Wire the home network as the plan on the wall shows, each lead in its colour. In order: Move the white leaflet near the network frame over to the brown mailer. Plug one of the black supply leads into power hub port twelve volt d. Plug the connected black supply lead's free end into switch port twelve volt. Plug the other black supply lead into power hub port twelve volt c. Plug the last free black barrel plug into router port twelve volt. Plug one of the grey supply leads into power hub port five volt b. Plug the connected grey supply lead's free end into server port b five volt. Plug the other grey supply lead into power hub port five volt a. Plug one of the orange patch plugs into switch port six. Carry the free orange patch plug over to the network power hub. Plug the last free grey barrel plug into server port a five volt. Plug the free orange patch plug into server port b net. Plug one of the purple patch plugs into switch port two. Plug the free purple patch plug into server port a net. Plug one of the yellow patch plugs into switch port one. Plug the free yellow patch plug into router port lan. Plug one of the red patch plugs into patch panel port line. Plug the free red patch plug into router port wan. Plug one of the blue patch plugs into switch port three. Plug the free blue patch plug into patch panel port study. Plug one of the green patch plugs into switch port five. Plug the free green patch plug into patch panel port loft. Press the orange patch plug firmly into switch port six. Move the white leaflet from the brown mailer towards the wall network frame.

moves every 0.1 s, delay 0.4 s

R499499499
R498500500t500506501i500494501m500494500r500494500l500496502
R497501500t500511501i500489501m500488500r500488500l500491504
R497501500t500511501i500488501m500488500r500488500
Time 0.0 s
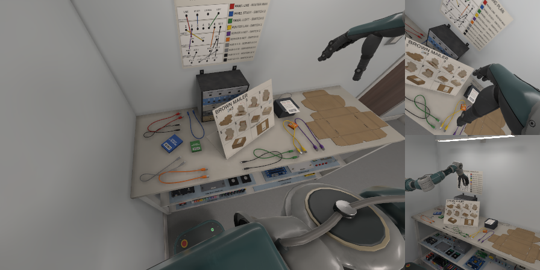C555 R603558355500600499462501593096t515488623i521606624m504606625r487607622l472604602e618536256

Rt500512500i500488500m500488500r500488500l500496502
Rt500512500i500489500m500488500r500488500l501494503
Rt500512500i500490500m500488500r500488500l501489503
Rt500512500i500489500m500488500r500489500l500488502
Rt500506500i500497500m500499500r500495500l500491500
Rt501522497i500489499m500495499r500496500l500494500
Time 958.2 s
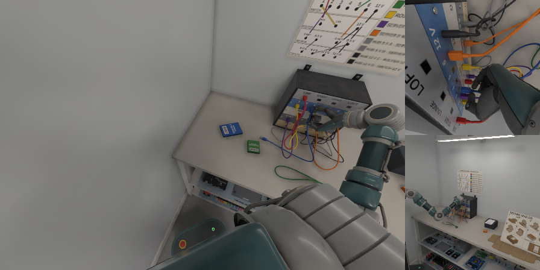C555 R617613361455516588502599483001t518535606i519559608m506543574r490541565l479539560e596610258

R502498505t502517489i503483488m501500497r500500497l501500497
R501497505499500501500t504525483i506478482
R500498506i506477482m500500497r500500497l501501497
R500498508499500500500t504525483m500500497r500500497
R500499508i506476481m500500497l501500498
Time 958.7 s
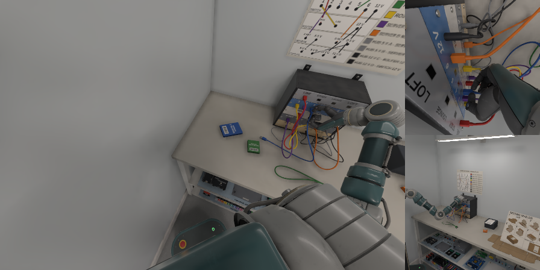C555 R618614362455520587500597477000t517535606i519556608m506543573r490541565l478539559e598608260

R500500509m500500497r500500497l500500498
R501500509500500500500
R503500509m500500497r500501497l500500498
R502499507499500500500
R501498508m500500497l500501498
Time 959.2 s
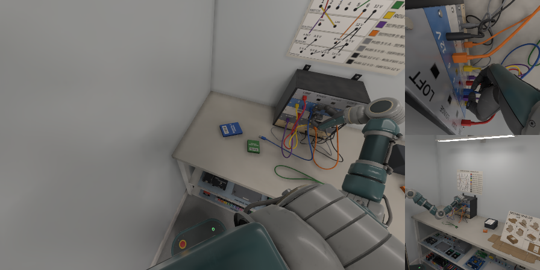C555 R619614363455521587499597476000t517536606i518557609m507543568r490541560l479539555e599607262

Rm500501498r499501498
R499499509501500500500
R498500507504500499500
R498500504506500498500m500501499r500501499l500501499
R497500502506500497500
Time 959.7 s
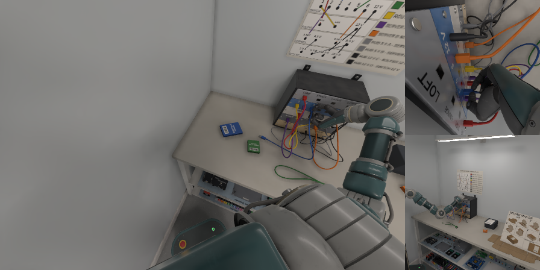C555 R620614364455522586499597474000t517536606i518557609m507543564r490542557l479540552e600606264

R496500500505499498500r500501500l500501500
Rt503519488i504482487m500499503r500499502l500499501
Rt501506497i501496495m500498507r500498506l501499503
R496499501500500499500t500496500i499506499m500501508l501498507
Rt500494501i499508499m500498505r500499508l501499505
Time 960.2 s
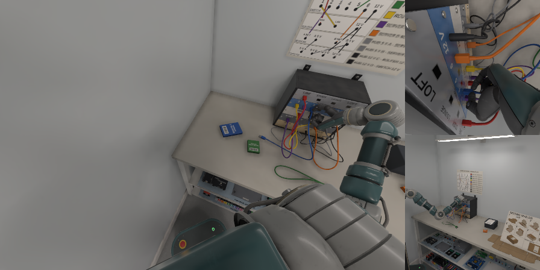C555 R619614364455518588502598481000t517536607i518556609m507545562r490543556l478541551e598608261

Rt500492502i499508501m500499504r500499506
Rt500496500i499503501m500499503r500499505l500500502
Rt500500499m500501503r500500504
R499499498i500499500l500500502
R501498492
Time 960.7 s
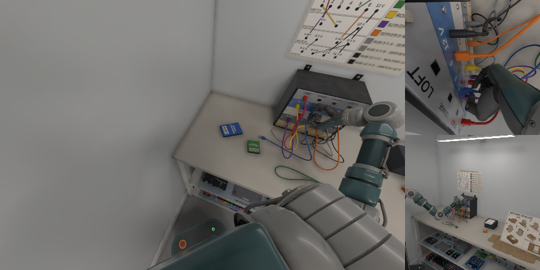C555 R618614363455517588502598482006t517532607i518563607m507543571r490540564l479539557e597609259

R503498485e502500489
R503497479
R503497478r500500499
R501498486r500500498
R500499495
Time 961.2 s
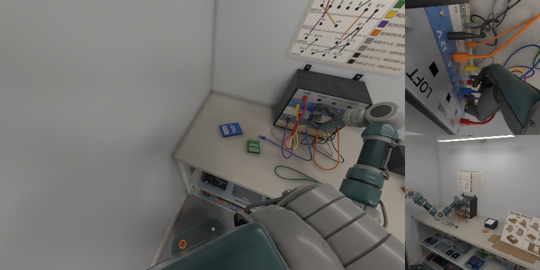C555 R619614361455517588502598482009t517530606i518564608m507543574r490540568l478539560e597609259

Rr500500498
Rr500500499
hold
hold
R498492494t500496500i500503500
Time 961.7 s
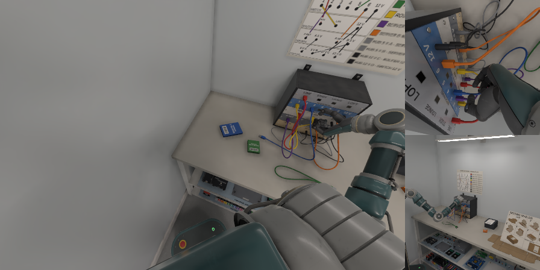C555 R620613355455517588502598483009t517531606i518564608m507544574r490540567l478539560e597610253

R497483488
R496476481
R494473477
R490475474501497497500
R487479473502494494500
R484484474503491490500e504494473
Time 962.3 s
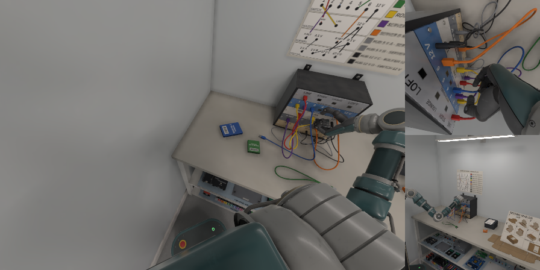C555 R620610353455517588502598482013t517528606i518566608m507544574r490540566l478539560e597610252

R482488474504489486500e504492468
R479490472505487485500e499496470
R477490471505487485500e495501475
R474491472504487485500e497495469
R473493474504487484500e497493468
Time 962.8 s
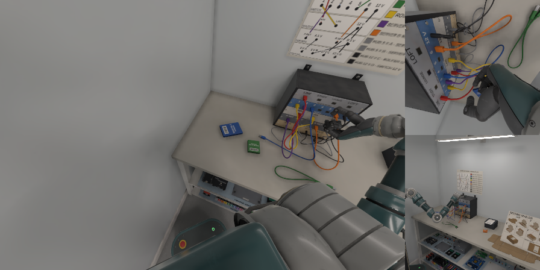C555 R615599340451519585511598485014t517527606i518567608m507544574r490540566l478539560e598609244

R472496479504487485500e494496474
R472500484504487485500e492502482
R472503491504488485500
R472506496504488485500
R472509500504487485500
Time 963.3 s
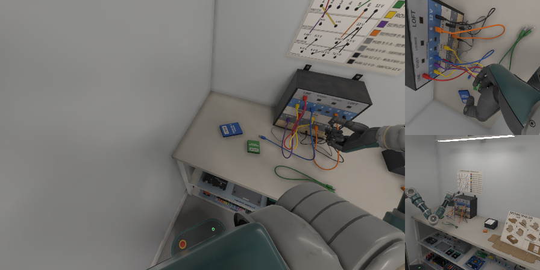C555 R603595326439528574540592498014t517527606i518567608m507544574r490540566l478539560e596607228

R473511504504487485500
R472514508504487484500
R471516512504488484500
R469518515504488485500e493509507
R469519516504488485500e494509509
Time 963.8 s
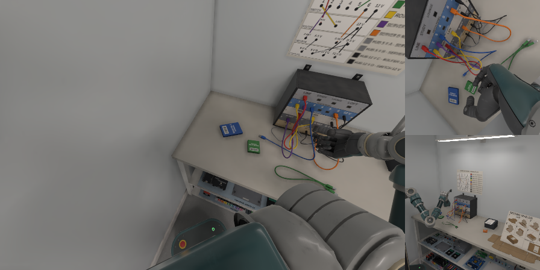C555 R589597321433540563561578516014t517527606i518567608m507544574r490540566l478539560e592608221

R471518516504488485500
R475517514504487485500
R479517514504487485500
R482519514504488484500
R485524518505488484500
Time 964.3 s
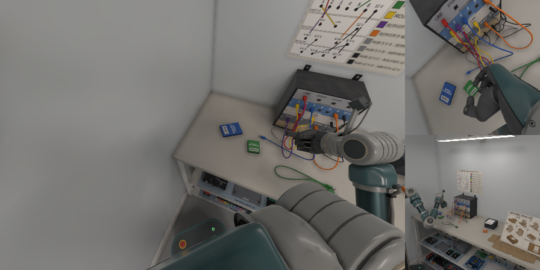C555 R574606326433554551574557536014t517527606i518567608m507544574r490540566l478539560e589611222

R489529521505488485500
R496533523504488485500
R502534523504488485500
R507534522504488484500e508495509
R509532521504488485500e509495509
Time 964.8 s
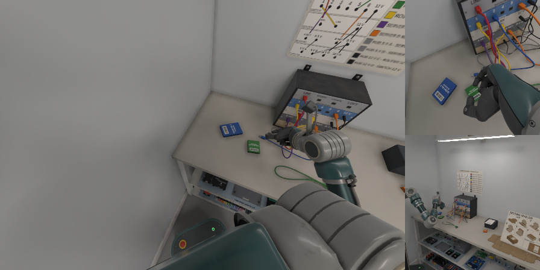C555 R564617334440568541576533556014t517527606i518567608m507544574r490540566l478539560e591611226

R510528517504490487500e508495508
R510523513503492489500
R513522508502495493500
R516522506
R516519503
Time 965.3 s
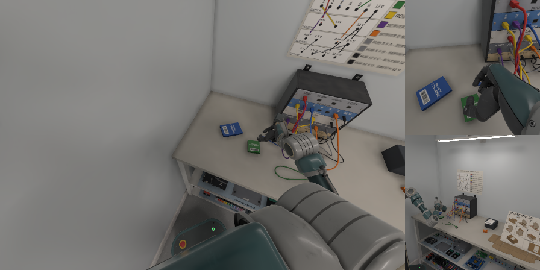C555 R566634345451580534567509574014t517527606i518567608m507544574r490540566l478539560e594610231

R513513502
R507507500
hold
hold
hold
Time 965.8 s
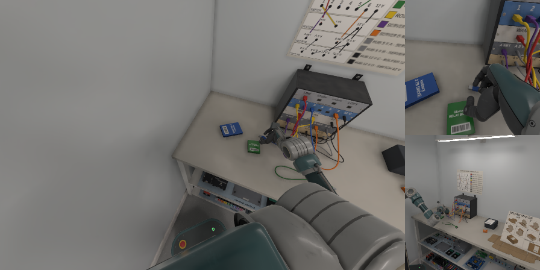C555 R573646350457584533561500579014t517527606i518567608m507544574r490540566l478539560e596609232

hold
R502504505500499500500
R504509511499498499500
R507513515499497498500
R506514514499497498500
R505513509499498499500
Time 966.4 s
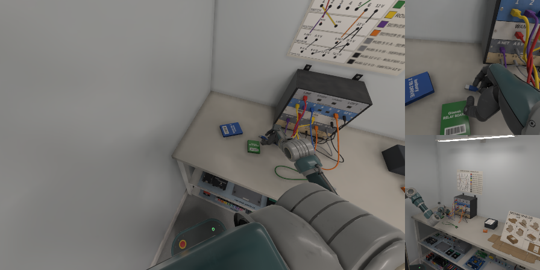C555 R575648350457584533561500579014t517527606i518567608m507544574r490540566l478539560e596609232

R501510504
R500509501
R499508500
R499507499
R499505499
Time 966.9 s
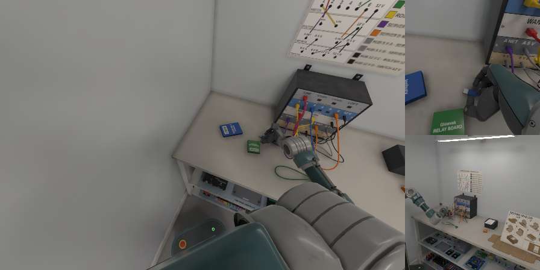C555 R578654355457585530558500582014t517527606i518567608m507544574r490540566l478539560e598608238

hold
hold
Rl501499500
Ri499500500
Rt499500501
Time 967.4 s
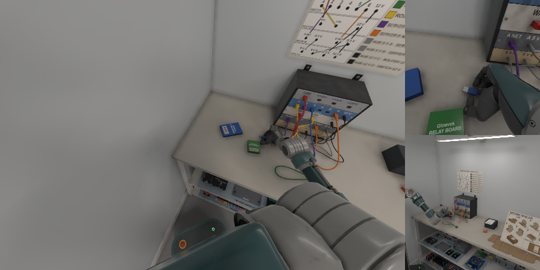C555 R578658356457585530558500582014t518527606i518567608m507544574r490540566l478539560e597609239

Rt500503501i500497500
Rt500505500i501495500
hold
Ri500495500
Rt499502500i500495500
Rt499502500i500495500
Rt499503500i500495500
Rt500502499i501497498
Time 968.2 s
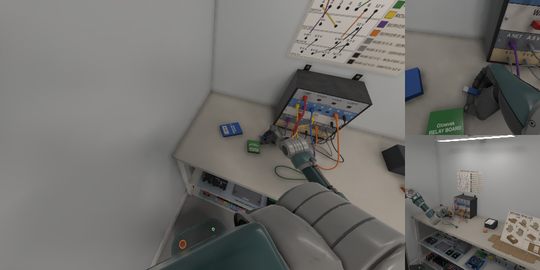C555 R578658356458585530558500582008t518530606i518563608m507544574r490540566l479539560e597609239

R499502499t501510495i502490494m500500497r500500498l500501498
Rt502517491i504484490r500500497l500500497
R499500499t502518490i504483489m500500497r500500497l501500497
R498495498i504482489m500500497r500500497l501500497
R498490496t501519490m500500497r500500497
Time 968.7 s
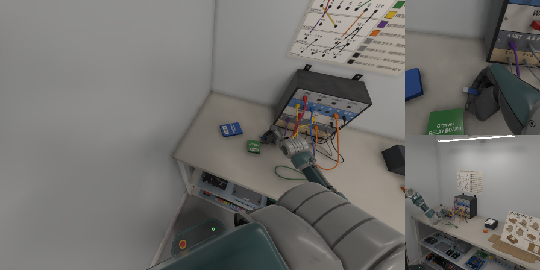C555 R578658356458585530558500582004t518532606i518558608m507544574r490540566l479539560e597609239

R498485496t501517491i504484490m500500497r500500497l500500498
R498484496t500513494i502487493m500500497r500500497l500500498
R498484497t500509495i502490494m500500497l500500498e508491499
R497486497i499490494m500500497r500501497l500501498
R498491498t501509495m500500497
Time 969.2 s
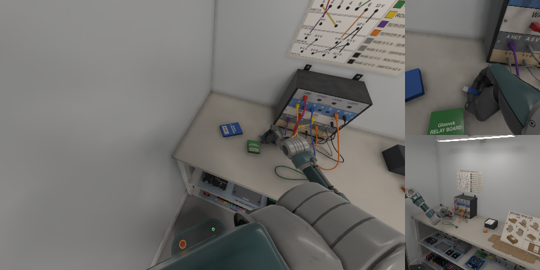C555 R578656355458585530558500582003t519533607i518557608m507544569r490540562l479539555e597609238

R499496499500499500500l500501499
Rm500501498r499501499l500501499
hold
hold
Rr500502499l500501499
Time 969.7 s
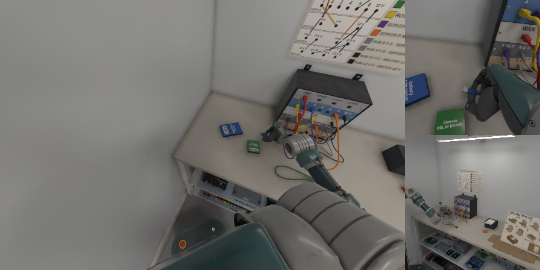C555 R577649354457585530558500582003t518533607i518557609m507544564r490540557l479540552e600606237

hold
hold
hold
hold
hold
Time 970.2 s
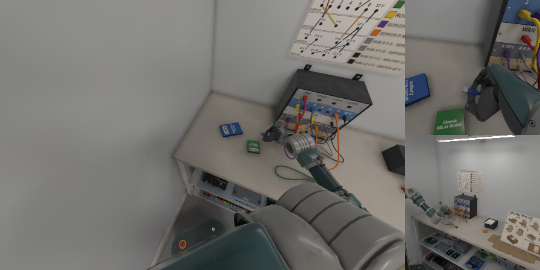C555 R577649354457585530557500582003t518533607i518557609m507545563r490542556l478541551e600605237

hold
hold
hold
R499500498
R497499490
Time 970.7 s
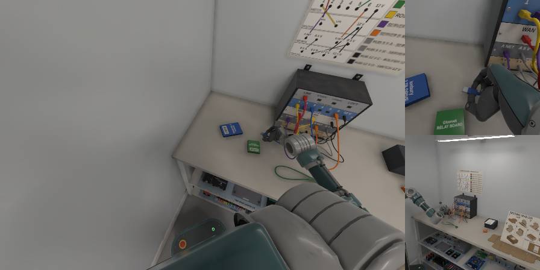C555 R577649354457585530557500582003t518533607i518557609m507545562r490543556l478542551e600605237

R495497480501501500500
R492496470
R491495464500501501500
R491495462500501501500
R492495462
R493492462501501501500
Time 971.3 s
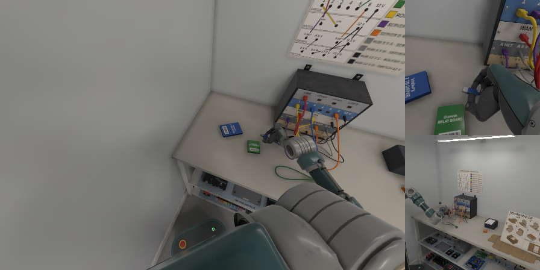C555 R577649350457585530557500582003t518533607i518557609m507545562r490543556l478542551e599606233

R495487462500502502500e492483462
R500480465497507504500e492484468
R506473470493511507500t501511495i502489494e487494476
R512467477490514510500e482508487
R516463484490514510500t502512493i503487492e485515500
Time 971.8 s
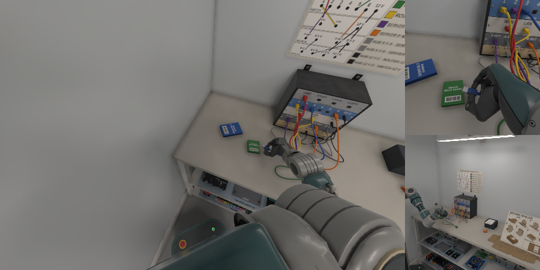C555 R573646332457584532559500581003t518533607i518557609m507545562r490543556l478542550e593603214

R519461491491515509500t502514492i503486491e498511510
R521462497493516508500t502516491i504484490e506510519
R521466502496518505500t502518490i504483488e505514525
R521470506498519502500t502520489i504481487e507513527
R521471510499520500500e514506529
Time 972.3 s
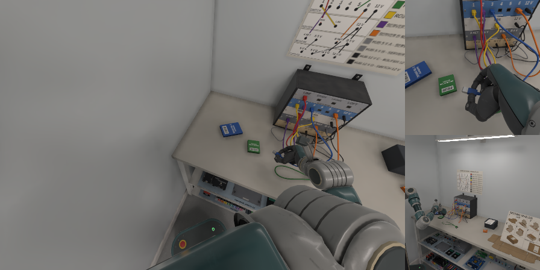C555 R577631318453582531572516567003t517533607i518557609m507545562r490543556l478542550e586602204

R522470513500520500500e520499532
R521472514500520500500t502515492i503484490e524493531
R520476514500520500500t502510494i502488493m500501499r500501499e525488529
R517482513499519498500t502509495i502490494e523487529
R515486513498519495500t501509495e520488531
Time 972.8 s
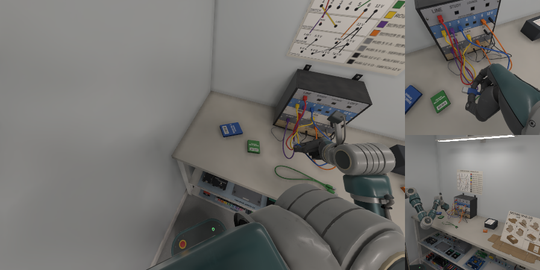C555 R589615319458581540588526540003t517534607i519558609m507545562r490543556l478542550e589607215

R513490514498519493500m500500501e519487533
R512493516497518491500e519484533
R512496516496517491500e518482534
R511498516496517491500
R510500516496518491500e517475534
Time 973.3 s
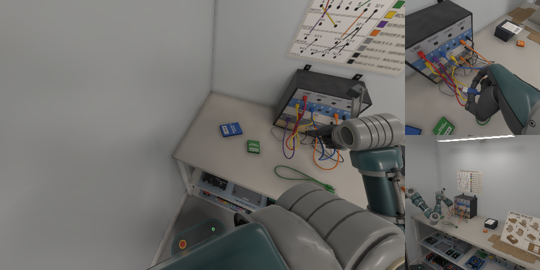C555 R600604326476582551597524508003t518534607i520557609m507546562r490543555l478542550e600602230

R510500516496518491500e525452532
R509499514497517491500e529429530
R506500514497515492500t502510495i501489493r500500501e522427534
R506501517498510496500e509455530
R508502520t501509496i500490494e500486521
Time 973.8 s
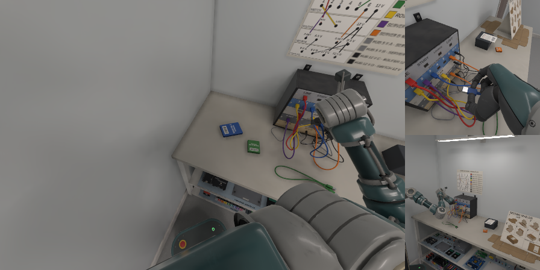C555 R607602334505587549597508476003t518534607i520557609m507546563r490543555l478542550e609593247

R508502517500501500500e498501511
R506501512e498502508
R502500506
hold
R499499499
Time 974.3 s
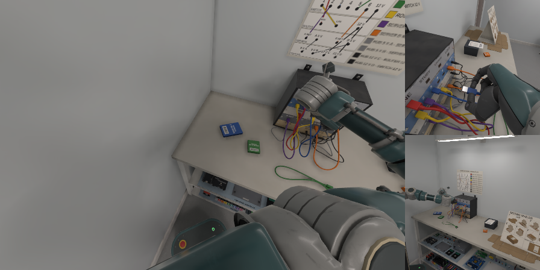C555 R613603342524588542589497455003t518533607i520557609m507546563r490543556l478542550e618567262

hold
hold
hold
hold
R500499503500499500500
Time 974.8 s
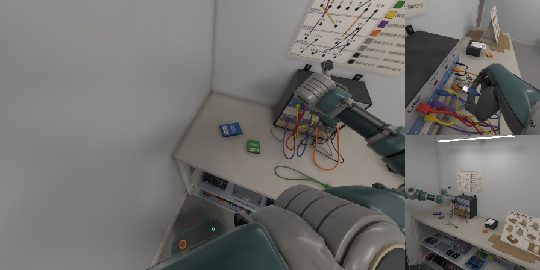C555 R615604346524588542589496455004t518533607i518557609m507546563r490543556l478542550e617568264

R502499508500498500500e499505502
R504499512500497501500e498506504
R505499514501497501500
R505499515501497501500
R505498515500497501500
R505498515500496501500
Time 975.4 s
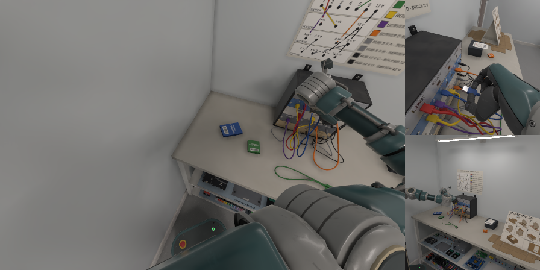C555 R616604348523588542590497457004t518533607i518557609m507546563r490543556l478542550e617568265

R505499514
R504499512500497500500
R502498509
R501498504
R500499500501499500500
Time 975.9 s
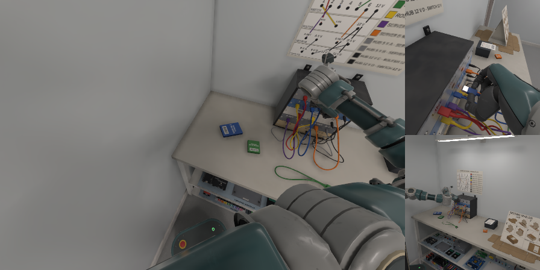C555 R619604356519588544593499462004t518533607i518557609m507546563r490543556l478542550e616567268

hold
hold
R499499499
hold
hold
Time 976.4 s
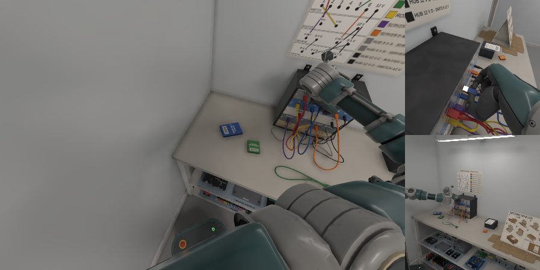C555 R620604359518588544594499465004t518533607i518557609m507546563r490543556l478542550e616566270

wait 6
R500499500498501505500t500510495
R501498502497501508500
R501498503497501507500
R501499503
R501499503500501500500
R501499503
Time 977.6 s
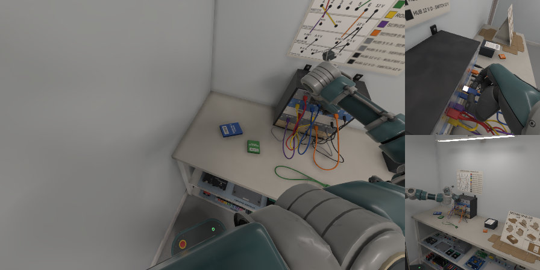C555 R620604360514589543593502464004t518533607i518557609m507546563r490543556l478542550e616566270

Rt501512493i502489493
Rt503514493i503487492
Rt503515492i503485491
Rt504517490i504483489
Rt504519489i504482488
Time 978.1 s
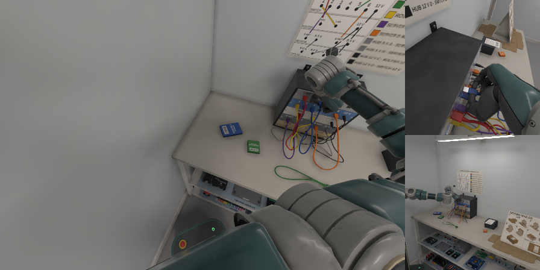C555 R620603362512590541593505463003t516533607i518558609m507546563r490543556l478542550e616565273

Ri504481487
hold
hold
R498499499
R497499497
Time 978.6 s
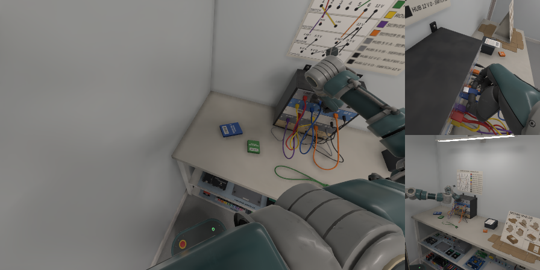C555 R621604362511590541593505463003t516534606i518558609m507546563r490543556l478542550e616564273

R497499494
R497499492t503517491i503484490r500500499
R497499493t502512494i502488493m500500499
Rt502510495i502490494
hold
hold
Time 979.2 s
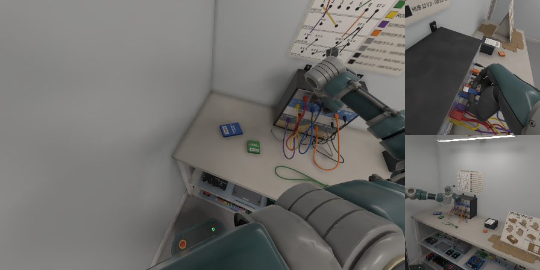C555 R620603360512590541593505463003t517534607i518557609m507546563r490543556l478542550e616565271

hold
hold
hold
R499499499498504500500
R499499499497508500500
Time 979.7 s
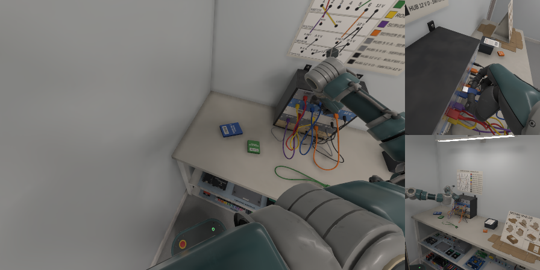C555 R619603359512590541593505463003t518534607i520557609m507546562r490543555l478542550e616566271

R499499500497510499500
R499500499497510499500
hold
R499499499499502500500
R499499498
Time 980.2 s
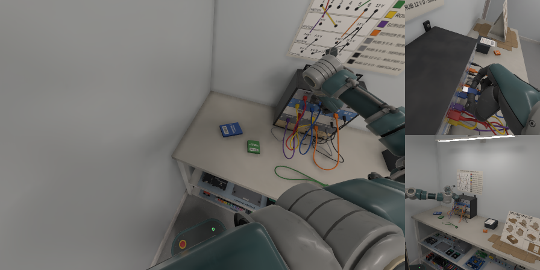C555 R619604359515591538590504456003t518534607i520557609m507546562r490543555l478542550e616564273

hold
hold
R500499500502499500500
R501499501504498501500
R501500502503498501500
R501500502
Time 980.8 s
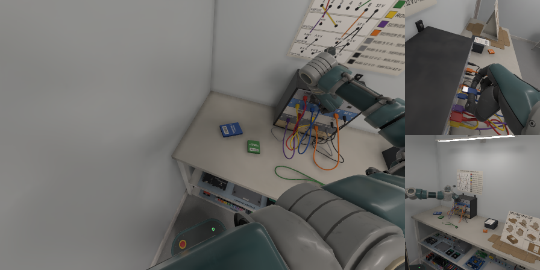C555 R619604359518592534587502450003t518534607i520557609m507546562r490543555l478542550e615560277

R501499503
R501499503500501500500
R500499502
Rt503511494i501488493m500499501
Rt503513493i501487492
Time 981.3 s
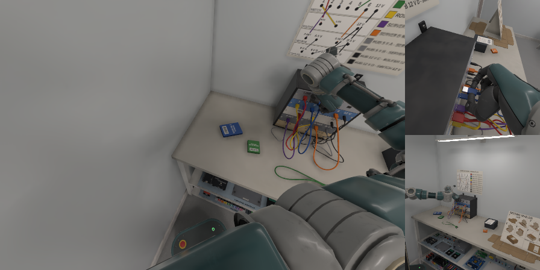C555 R620604360516591538588504452003t518534607i520557609m507546562r490543555l478542550e615561276

Rt503515492i500485490
Rt503517491i500483489
Rt504518490i502482488
Rt504519488i503481487
R500499500
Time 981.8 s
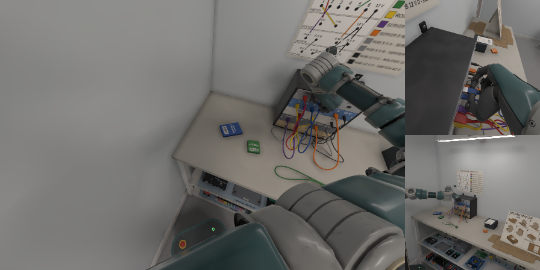C555 R621604361517591538587504451002t518534606i522557609m507545562r490543555l478542550e615560278

hold
hold
hold
hold
hold
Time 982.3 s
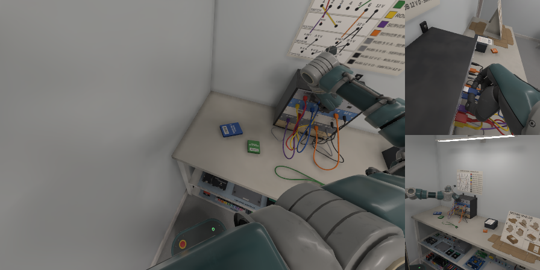C555 R621604362517591538587504451003t518534607i518557609m507545563r490543555l478542550e615560277

hold
hold
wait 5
R501498501500499500500t504524484i506477482r499500500
R502498502500498500500t504526483i506476481
R502498503501498500500
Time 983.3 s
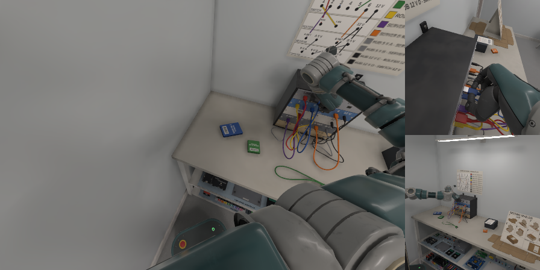C555 R621604362517591538587504451003t518534607i518557609m507545563r490543555l478542550e615560278

R502498503t505526482
R501498504
R501498505
R501499506500501500500
R502501506
R501501504500501500500
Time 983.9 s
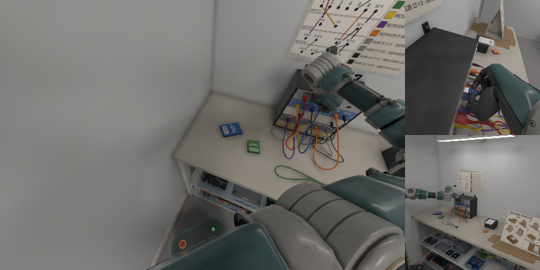C555 R621604362516591538588505453003t516534607i518558609m507545563r489543556l478542550e615561277

R501500503
hold
hold
hold
R499499499t508525483i506476481
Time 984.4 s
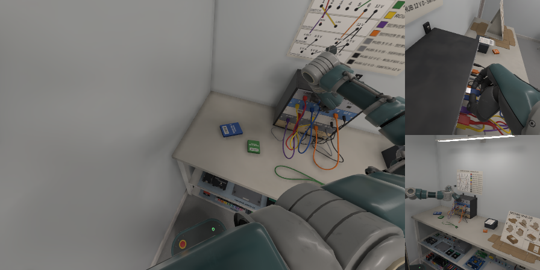C555 R622604363516591538588504452002t515534607i518558609m507545563r489543556l478542550e615559279

R497499496t508523485i505477483
R496499494t508522486i505478484
R495498492t507521486i505479484
Rt505521487i505480485
Rt502519488i504482487
